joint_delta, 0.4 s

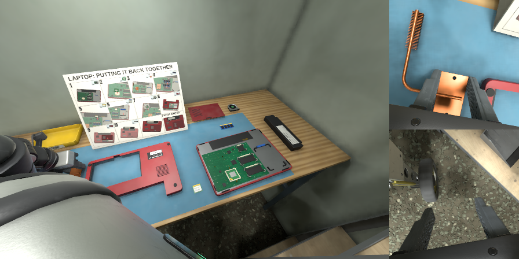R joints -39 1 10 54 -145 8 -50, -37 -281 498, 15 -5 -99, 15 -99 8, 60. L joints 66 128 -120 120 -131 28 63, 120 551 868, 23 23 -94, 71 -71 0, 39. Torso joints 476. Base. Head 28 47. Camera 110 37 1348, 60 32 -73, 47 -88 0

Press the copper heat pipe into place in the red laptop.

R500501499499501500500500 L443531569530563501461488 B500500500
